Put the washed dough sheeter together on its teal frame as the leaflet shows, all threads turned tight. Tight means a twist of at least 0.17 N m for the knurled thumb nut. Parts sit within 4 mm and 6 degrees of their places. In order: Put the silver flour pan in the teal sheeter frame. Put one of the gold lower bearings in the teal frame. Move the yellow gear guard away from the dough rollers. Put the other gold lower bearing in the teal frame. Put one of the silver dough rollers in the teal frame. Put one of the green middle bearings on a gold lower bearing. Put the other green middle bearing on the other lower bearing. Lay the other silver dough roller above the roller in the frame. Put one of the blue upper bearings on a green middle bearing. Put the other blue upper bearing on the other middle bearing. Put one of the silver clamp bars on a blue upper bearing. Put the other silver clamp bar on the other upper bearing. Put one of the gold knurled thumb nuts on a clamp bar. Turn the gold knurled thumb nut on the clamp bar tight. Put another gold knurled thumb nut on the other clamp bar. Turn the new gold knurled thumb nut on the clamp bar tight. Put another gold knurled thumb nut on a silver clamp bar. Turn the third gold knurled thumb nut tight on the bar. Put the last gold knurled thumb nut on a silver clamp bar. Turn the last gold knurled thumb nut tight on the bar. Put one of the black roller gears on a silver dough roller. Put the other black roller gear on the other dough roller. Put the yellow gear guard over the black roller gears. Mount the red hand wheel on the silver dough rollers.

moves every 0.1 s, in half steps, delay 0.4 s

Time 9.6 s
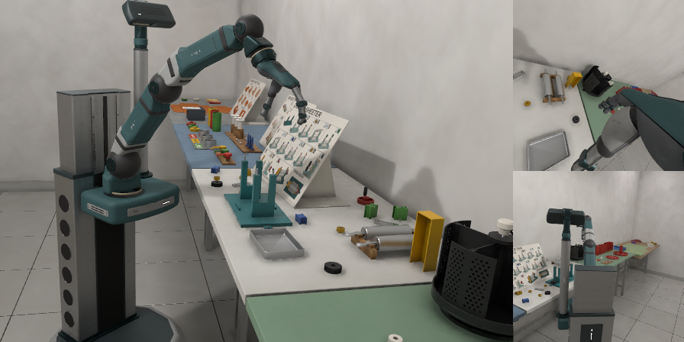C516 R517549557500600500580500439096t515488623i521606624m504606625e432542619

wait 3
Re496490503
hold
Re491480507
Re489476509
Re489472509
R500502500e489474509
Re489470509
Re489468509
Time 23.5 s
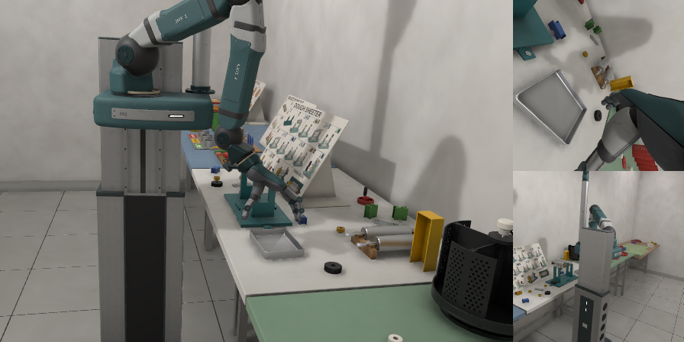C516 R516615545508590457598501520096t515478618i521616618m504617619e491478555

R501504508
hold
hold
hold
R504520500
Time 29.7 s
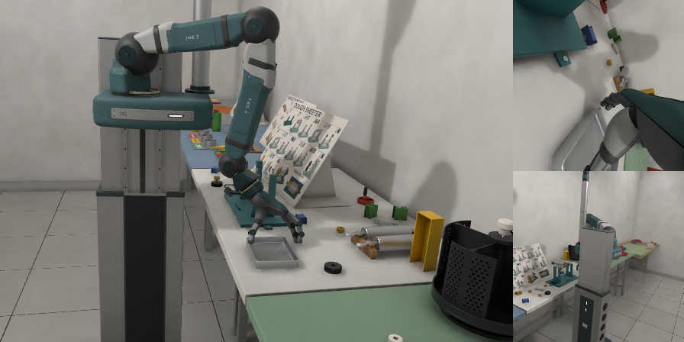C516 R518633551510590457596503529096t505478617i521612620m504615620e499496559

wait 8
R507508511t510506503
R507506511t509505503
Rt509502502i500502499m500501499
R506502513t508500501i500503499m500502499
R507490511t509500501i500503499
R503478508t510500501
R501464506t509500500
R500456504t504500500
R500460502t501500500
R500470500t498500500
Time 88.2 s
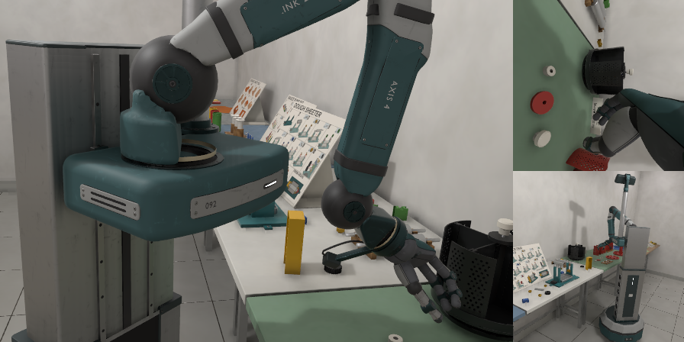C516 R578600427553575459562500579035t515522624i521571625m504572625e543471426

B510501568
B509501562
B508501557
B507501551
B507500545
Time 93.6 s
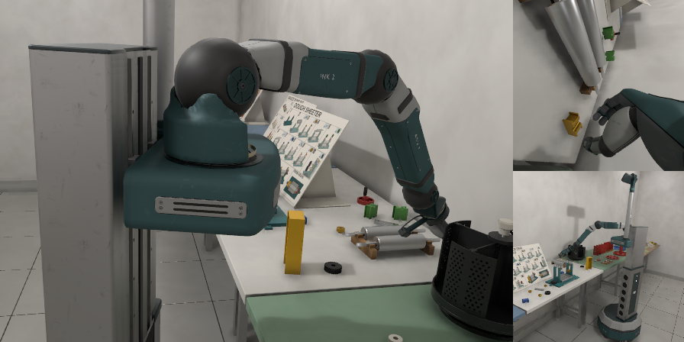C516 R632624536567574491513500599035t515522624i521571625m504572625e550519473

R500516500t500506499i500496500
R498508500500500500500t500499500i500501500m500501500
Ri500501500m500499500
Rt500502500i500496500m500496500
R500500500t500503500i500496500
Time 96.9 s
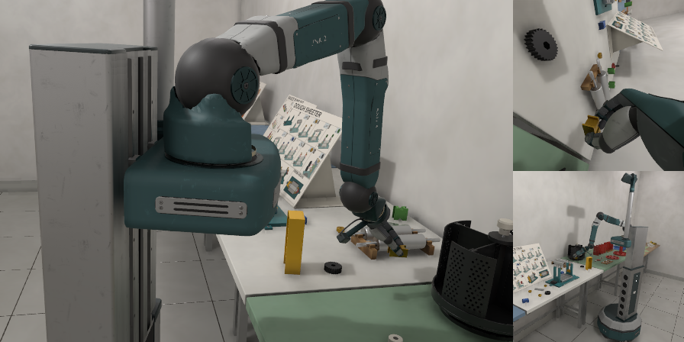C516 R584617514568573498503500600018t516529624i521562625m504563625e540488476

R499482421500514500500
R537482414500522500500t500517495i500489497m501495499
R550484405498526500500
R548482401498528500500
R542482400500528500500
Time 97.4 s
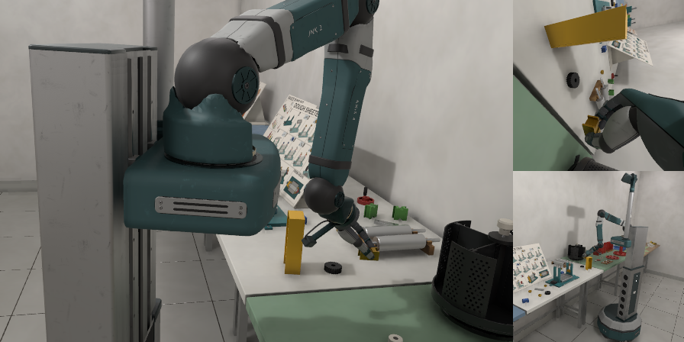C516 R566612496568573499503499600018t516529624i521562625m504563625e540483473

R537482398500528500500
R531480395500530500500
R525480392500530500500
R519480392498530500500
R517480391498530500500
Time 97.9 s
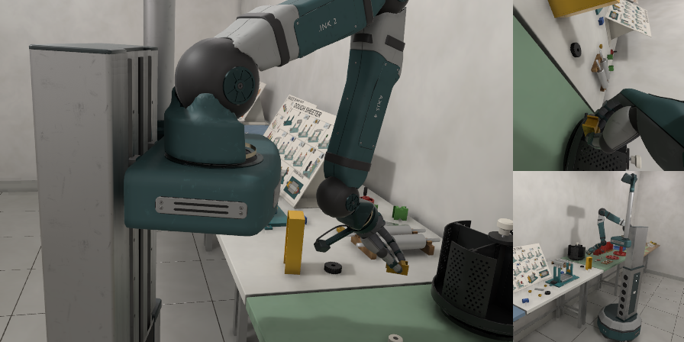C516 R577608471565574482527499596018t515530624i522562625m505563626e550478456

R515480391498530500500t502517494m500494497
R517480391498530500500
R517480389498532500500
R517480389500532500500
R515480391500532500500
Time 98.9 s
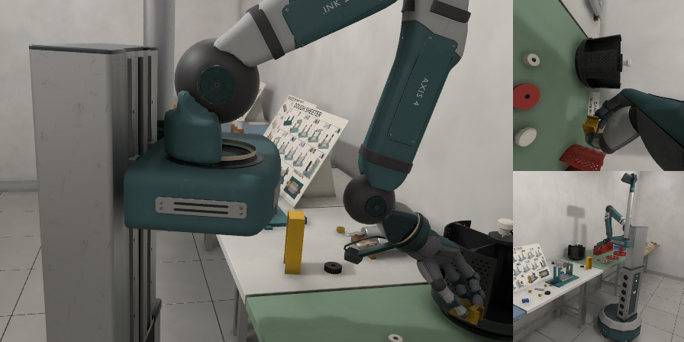C516 R586597413545574450574499567018t515530624i522562625m504563625e554467416

R510480388500528500500
R503482390498526500500
R497482389498526500500
R491482388500526500500t503517495
R485482389500526500500
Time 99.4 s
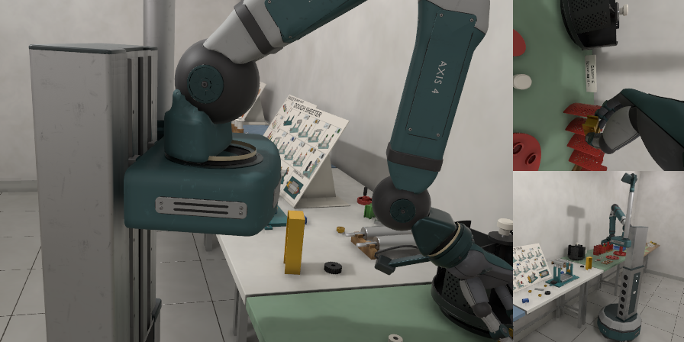C516 R590592384530574440590500545018t515530624i522562625m504563625e547462399

R481482391500524500500
R476484396498524500500
R473486406498522500500
R477488425500518500500
R480490445500512500500
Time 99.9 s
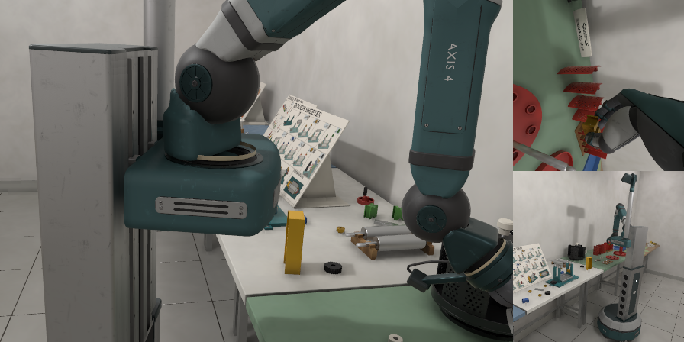C516 R588587355515574434598500522018t516530624i522563625m504563625e539459386

R489494471498506500500
R495498489
hold
hold
hold
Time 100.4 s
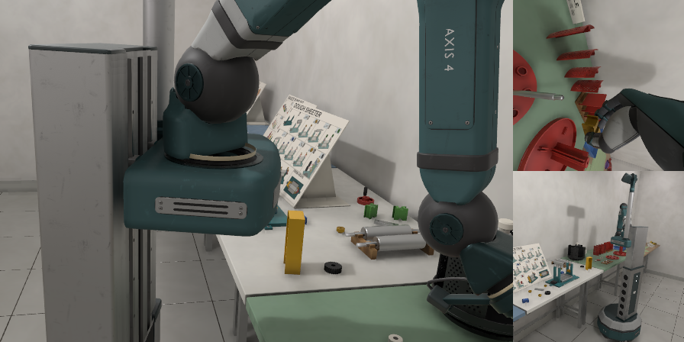C516 R582584335504574433600499506018t517530624i522563625m504563625e533458379

B497500505
B493500514
B488500524
B483499533
B478499542
R500498502t501517495 B474499550
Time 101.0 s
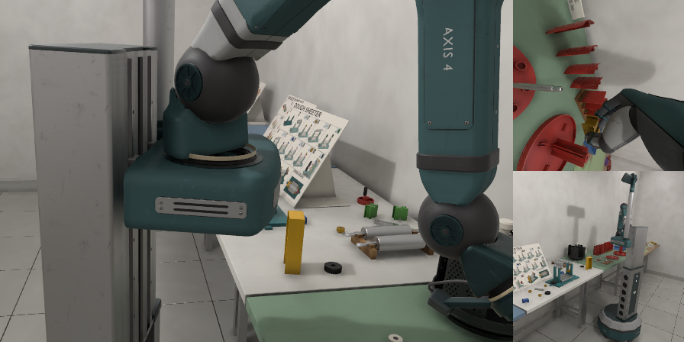C516 R582585335505574432600500507018t517530624i522563625m504563625e532458380

B470498557
B467498564
R498498502 B464498568
B461497573
B460497578
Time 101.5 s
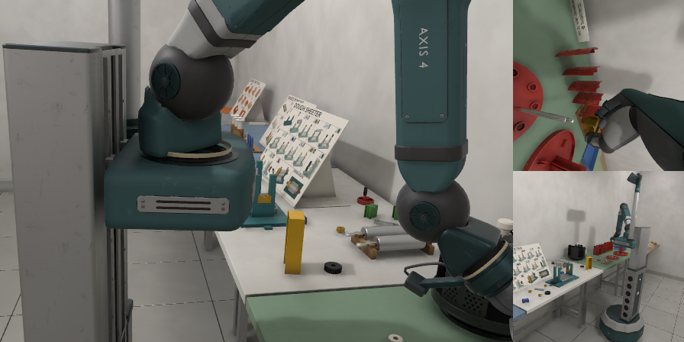C516 R582584353515574434598500522018t516530624i522563625m504563625e525458391

B459497578
B458497578
B459497579
B460497578
B461497574
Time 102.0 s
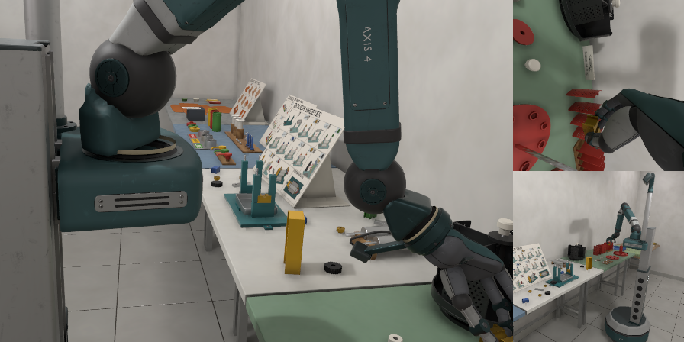C516 R574584384533574441588499548018t516530624i522563625m504563625e509458405

B463497570
B466497565
B469498559
B472498551
R502500500 B476499544
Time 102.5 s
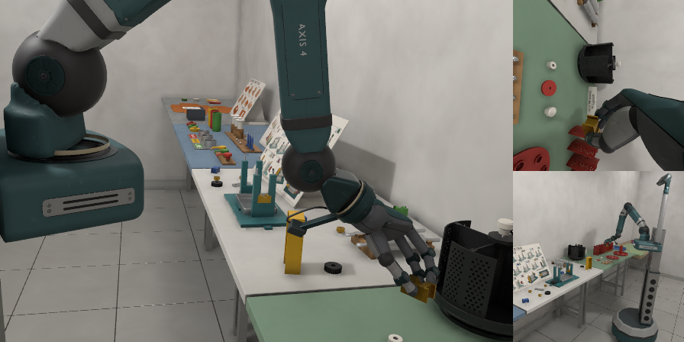C516 R557584414549574453570500572018t516530624i522563625m504563625e490458415

B481499535
B486499527
B491499519
R502500500
R502500498 B502499505
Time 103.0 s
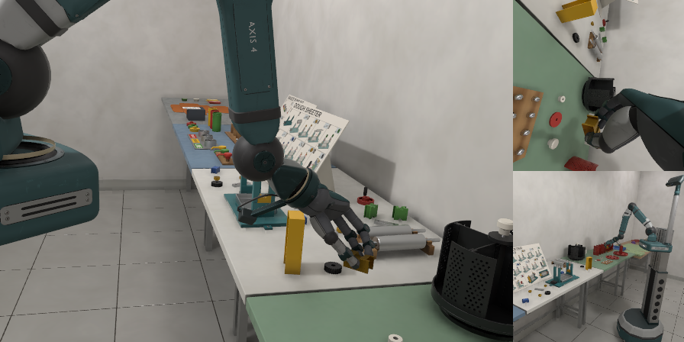C516 R541584430557574464554499584018t516530624i522563625m504563625e476458417

B509499508
B518500515
B526500522
R500500504 B532500527
R500500502 B539501532
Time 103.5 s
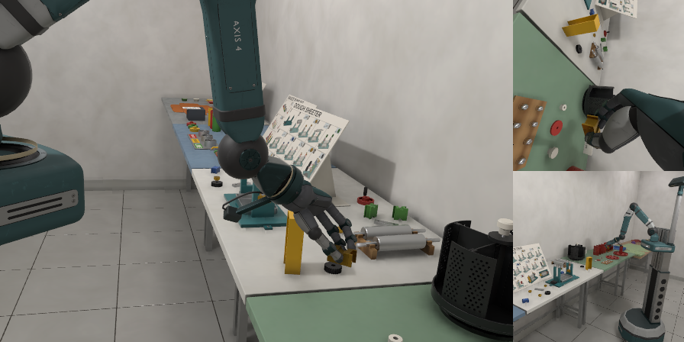C516 R538584434559574466550499587018t516530624i522563625m504563625e474458419

B546501538
B552502541
Rt500517495i499488496m500495498 B556502544
R500500502 B561503546
B565503549
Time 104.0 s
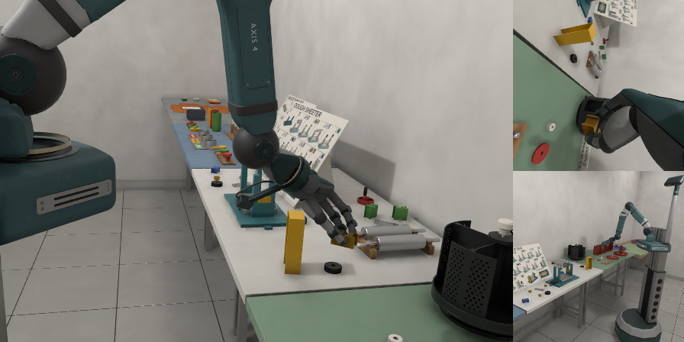C516 R542584458561574472543499590018t516530624i522563625m504563625e481458441

B567504551
B569504552
B571504551
B571504550
B570504550
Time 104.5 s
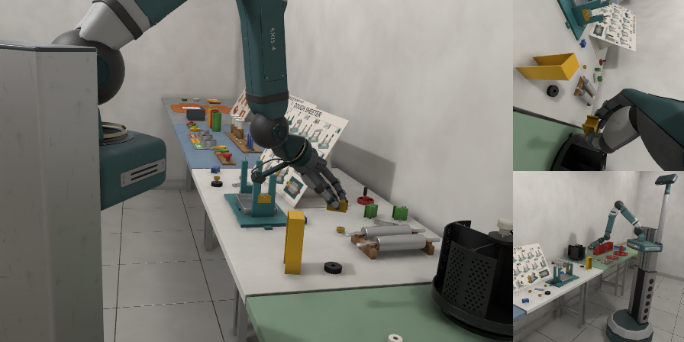C516 R546584508565574482527499596018t516530624i522562625m504563625e488458482

B569504547
B566504545
B563503543
B559503539
B554503536
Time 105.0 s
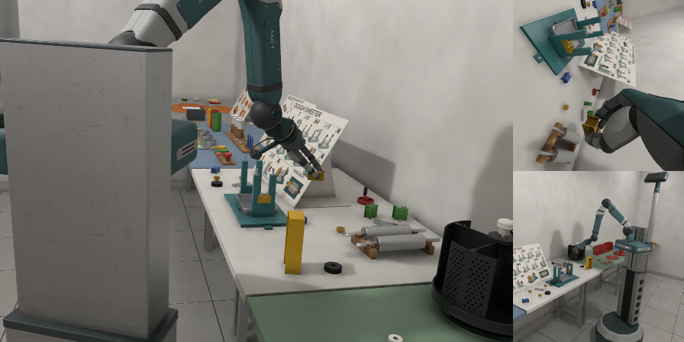C516 R539584567568574495508500600018t516530624i522563625m504563625e487458529

B548502533
B542502528
B535502524
B529501518
R500498496 B521501512
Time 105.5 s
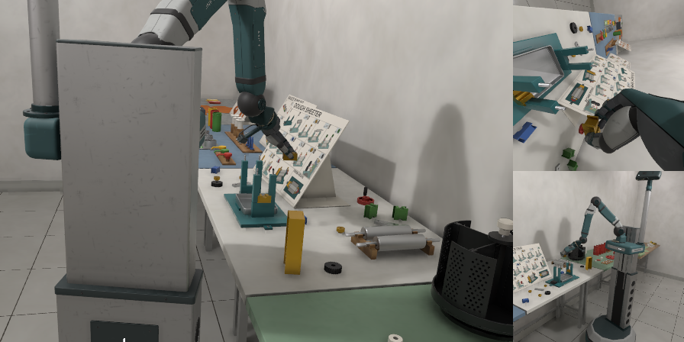C516 R525584614567574506492500600018t516530624i522563625m504563625e480458567

B513501508
B506501504
hold
hold
hold
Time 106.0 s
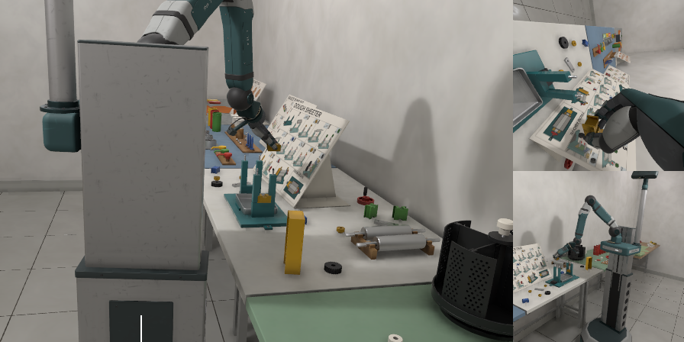C516 R515585636567574511484500599018t516530624i522563625m504563625e475458583

hold
R481504508500496502500 B500500500
R460508517500492502500
R441512523500488504500
R433516524502488504500t502517495
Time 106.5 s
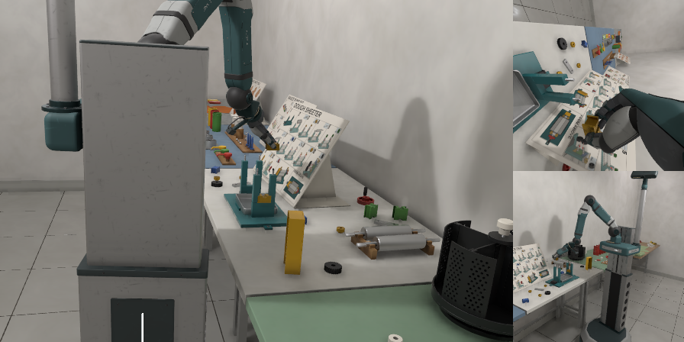C516 R515584636567574511484500599018t516530624i522563625m504563625e475458584

R447522518502490504500
R469526510500494502500
R485526506
R494524501
R496520500
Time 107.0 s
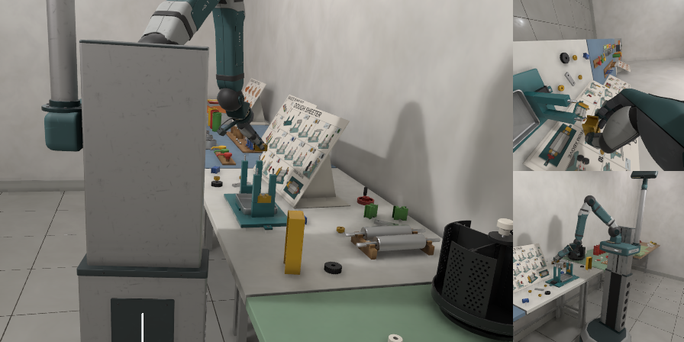C516 R502588641564575517476499597018t516530624i522563625m504563625e470460589

R498516500
R500508502500500500500
hold
hold
hold
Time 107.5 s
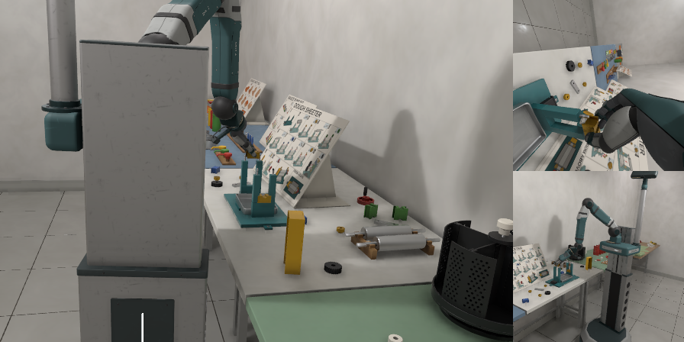C516 R500594642563576518474499597018t516530624i522563625m504563625e471465594

R500502500502502502500
R500506502502504504500
R500506502502502502500
R500504500
R500502498
hold
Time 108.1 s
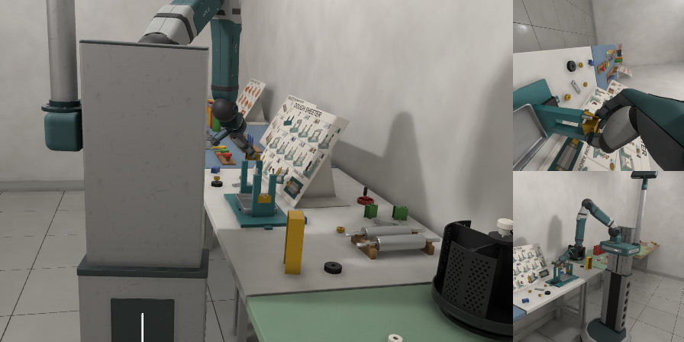C516 R500596642562576518475498597018t516530624i522563625m504563625e472466594

hold
R502502500
R500502502
hold
hold
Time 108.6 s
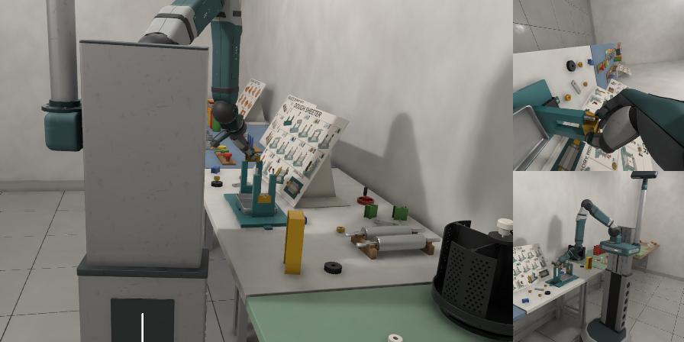C516 R500596643562577518475497597018t516530624i522563625m504563625e472467595

R498500498
hold
R500500498
R502500500
hold
R500502500
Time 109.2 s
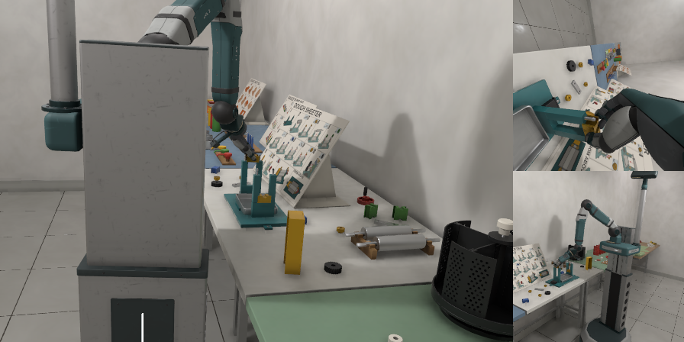C516 R500597643562577518475497597018t516530624i522563625m504563625e472467595

hold
hold
hold
R500512500498498500500
R498526500496498500500
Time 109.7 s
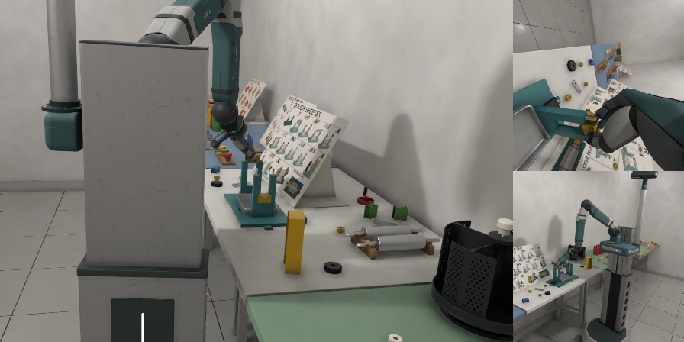C516 R500597643562577518475497597018t516530624i522563625m504563625e472468595

R498540500
R500552500
R500556500
R498552500
R498540500
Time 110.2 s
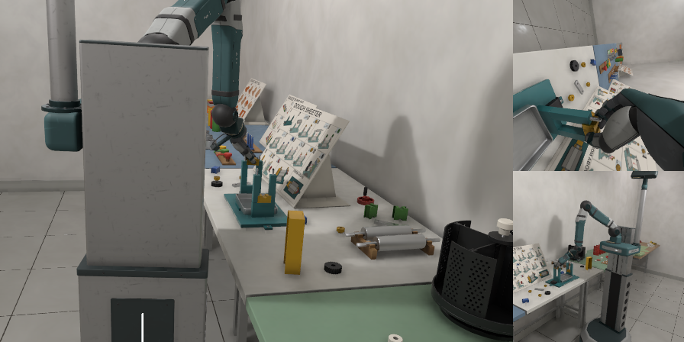C516 R500601643562577517475499597018t516530624i522563625m504563625e473472598

R498526500
R498516500
R500510500
R500506500
R500504500
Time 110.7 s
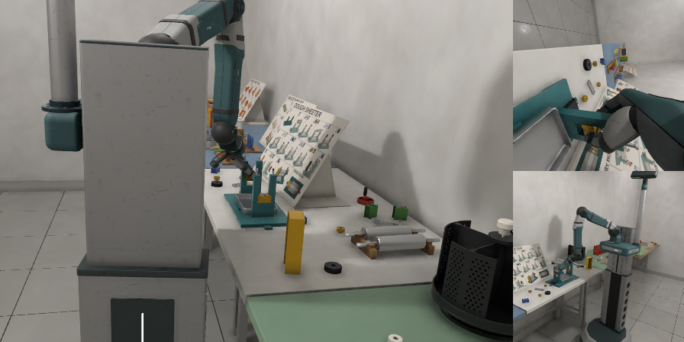C516 R500615643562577517475499597018t516530624i522563625m504563625e476484603

hold
R500502500t501513496i499490497m500497499
Rt500504499i500497499m500499500
Rt500499500i500501500m500501500
R500500500t500497500i500503500m500503500
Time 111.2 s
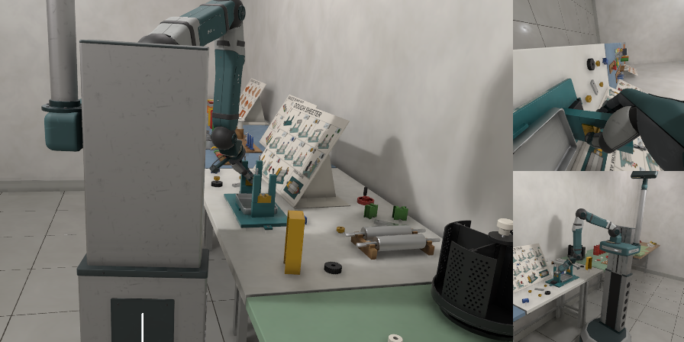C516 R500617643562577517475499597018t516530624i522563625m504563625e476486604

Rt500495500i500505500m500505500
Rt499493500i500508500m500507500
Rt499495500
Ri499503500
R500496500
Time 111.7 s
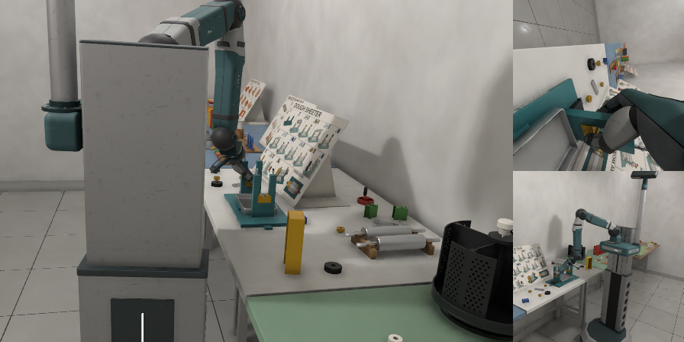C516 R500617643562577517475499597023t516527624i522565626m504566625e476487604

R500476500
R500450500
R498424498
R500406498t500494500i500506500m500506500
R502398500t500491500i500510500m500510500
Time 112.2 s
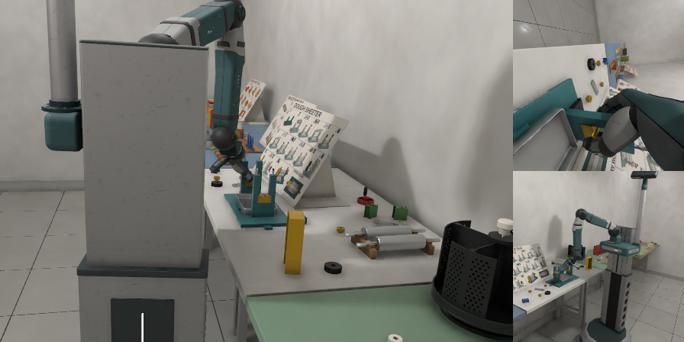C516 R500616643562577517475499597035t515522624i521572626m504572625e476484603

R504396498500502502500t500492500
R515404496501510508500
R527420495500518514500
R539460493500524518500
R545496491502528520500
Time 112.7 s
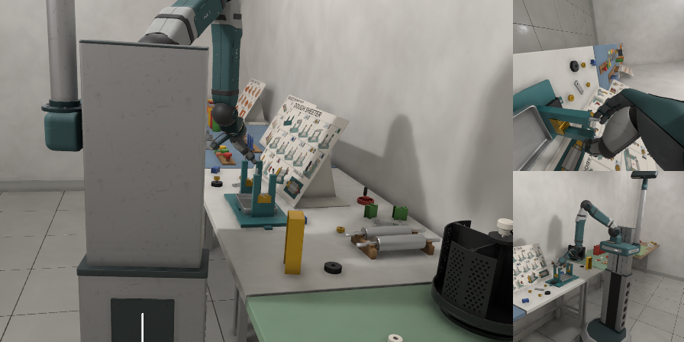C516 R499593643562577517475499597049t515515624i521579626m504579625e470461590

R548516490503530523500
R546520489503530523500
R546520485501530522500
R546518483504530521500
R546518483504530521500
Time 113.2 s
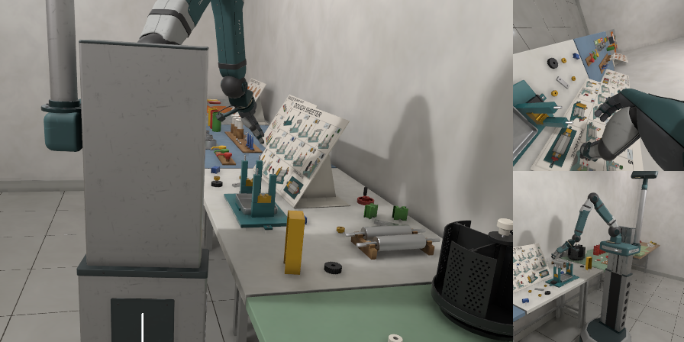C516 R508581640551586507495495600054t515513624i521581626m504582625e471453581

R544518483504530521500
R544516483504530519500
R545516481504532519500
R547516479504532519500
R547516479504532519500
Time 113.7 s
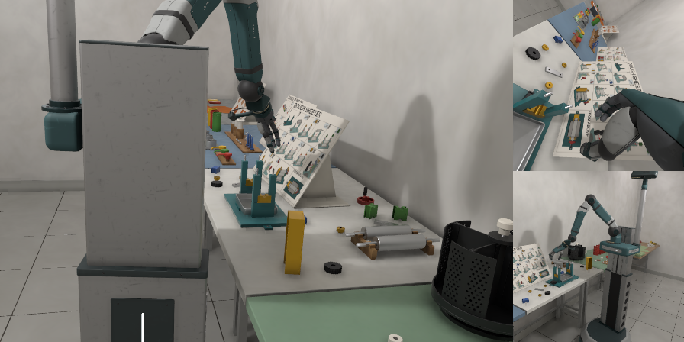C516 R519587636533595497525494597054t515513624i521581626m504582625e478457581

R545516479506532519500
R543514477506532517500
R543514475504532517500
R545514475504532517500
R545514475506532517500
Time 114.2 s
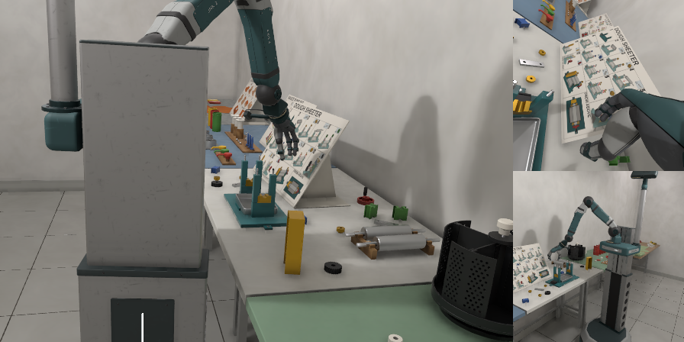C516 R530592631513599494553498585054t515513624i521581626m504582625e486461579

R546514473506532515500
R544512471506532515500
R544512469504534517500
R544512469504534515500
R544512469506534515500
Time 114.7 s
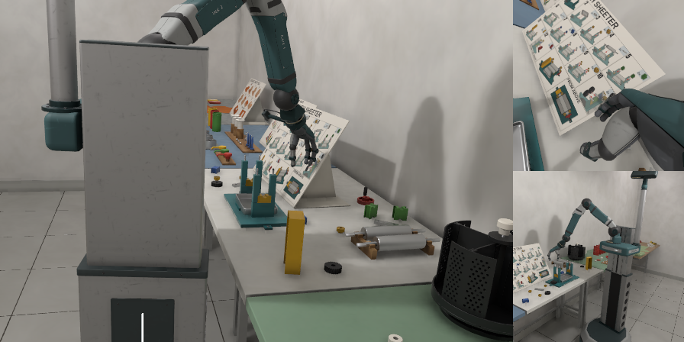C516 R541596625495600498577505564054t515513624i521581626m504582625e493465576

R544512467506534515500
R545512465505532513500
R543512465505532513500
R543512465505534513500
R543512463505534513500
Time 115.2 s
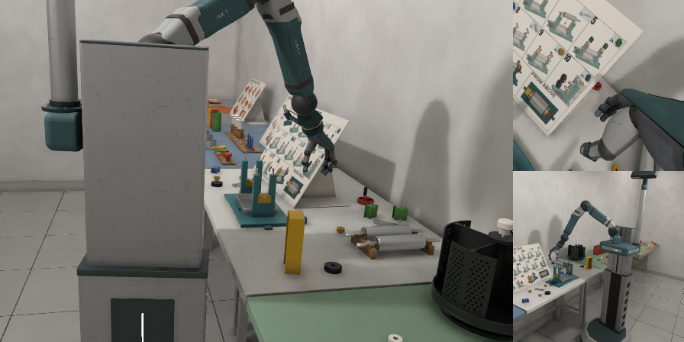C516 R552599618481598508592515537054t515513624i521581626m504582625e500469572

R543510461505534513500
R541510459505536513500
R540512456505536511500
R540510456505534511500
R540510456505534511500
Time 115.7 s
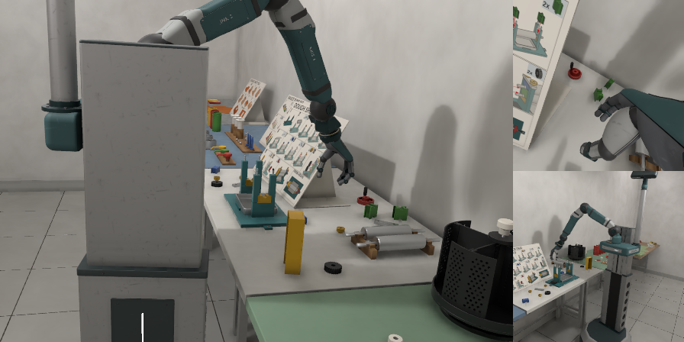C516 R564602609473594520596526508054t515513624i521581626m504582625e507474568

R540510454505534511500
R538510452505536511500
R538510452505536511500
R538510452505534511500
R534510452503532510500
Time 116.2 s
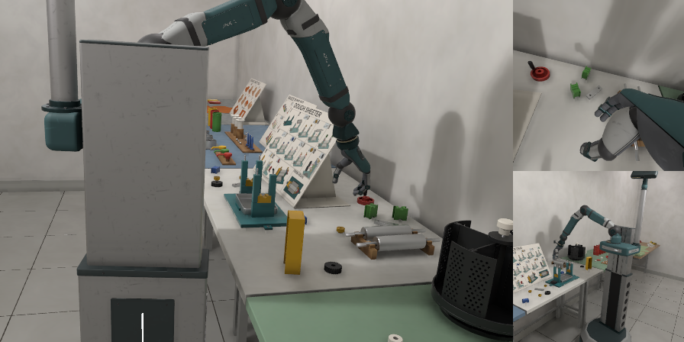C516 R574605598471590534590537477054t515513624i521581626m504582625e513479562

R530508455503530508500
R525508463503526506500
R518506472502518504500
R508502485502508502500
hold
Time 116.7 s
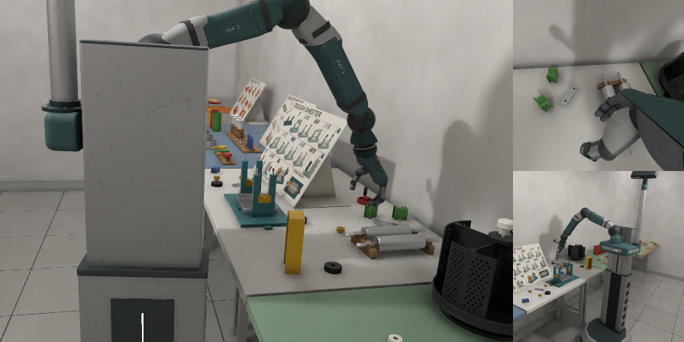C516 R584608586475585546574547452054t515513624i521581626m504582625e518485555

R500500500500500500500
R500500500
B501500500
B509500500
B523500499
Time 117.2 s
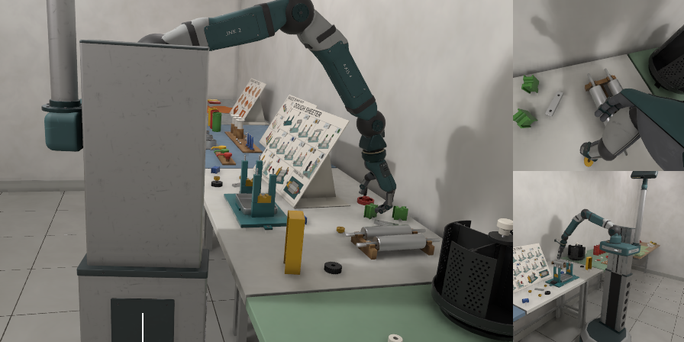C516 R588609582478584550566550444054t515513624i521581626m504582625e519486553

B537500499
B548500499
B554500499
B553500498
B547500498
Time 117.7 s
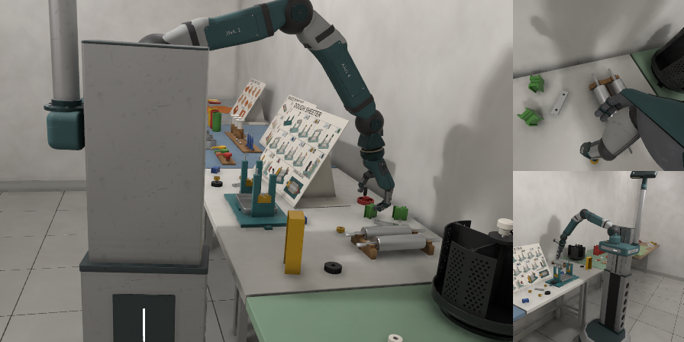C516 R587609590478584550566550444054t515513624i521581626m504582625e518486562

B537500499
B523500500
B509500498
B503500490
B506500477
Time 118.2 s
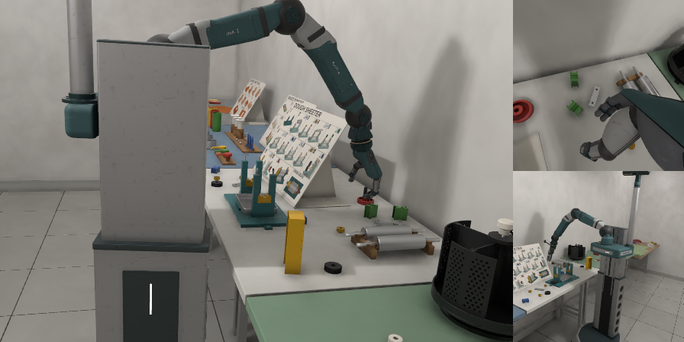C516 R586609617479584550566550444054t515513624i521581626m504582625e517486588

R500500500 B511499464
B515499452
B519499442
R502500496 B521499434
R502500498500502500500 B522498428
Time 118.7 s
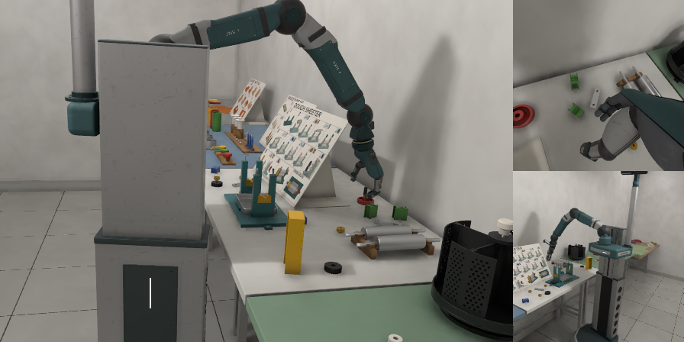C516 R589609611482584551562550440054t515513624i521581626m504582625e519486588

B523498426
B524498427
B523498430
B521499435
B518499443
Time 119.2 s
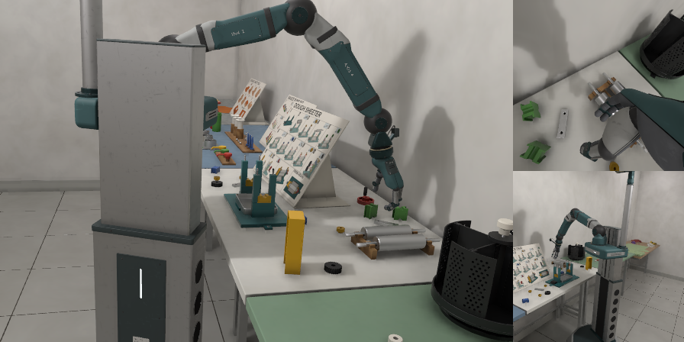C516 R600609583496584554545550426054t515513624i521581626m504582625e525486578

R498500500 B516499452
B512499463
R500500502 B507499477
R500500502 B503500490
R500500502500498500500
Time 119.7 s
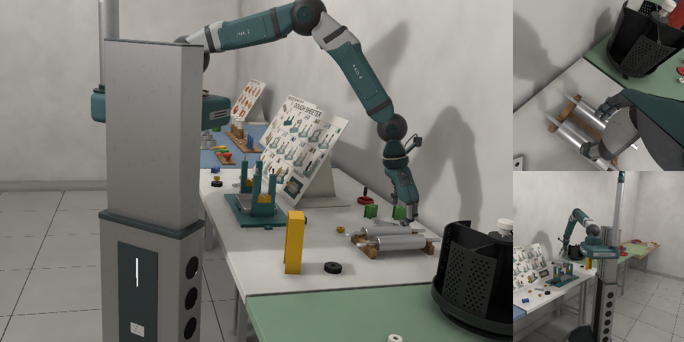C516 R603609556509584554526550417054t515513624i521581626m504582625e529486569

hold
R500500500
hold
hold
hold
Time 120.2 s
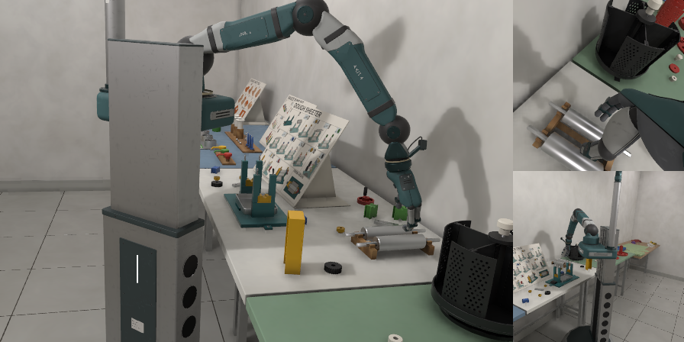C516 R603609552510584553523550417054t515513624i521581626m504582625e530487568

R500516502
R502530504
R501532506
R499530506
R500518504
hold
